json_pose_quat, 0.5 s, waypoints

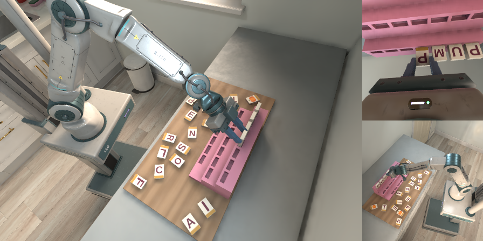R 702 48 159, 68 -17 -71, 24 97 0, 35. Base. Camera 670 -281 718, -26 50 -83, 95 30 -11
{"arm": {"position": [0.702, 0.048, 0.159], "rotation": [0.376, 0.113, 0.919, -0.046], "gripper": 0.035}, "base": [0.000, 0.000, 0.000]}

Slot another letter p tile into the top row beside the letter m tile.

{"arm": {"position": [0.702, 0.047, 0.148], "gripper": 0.026}}
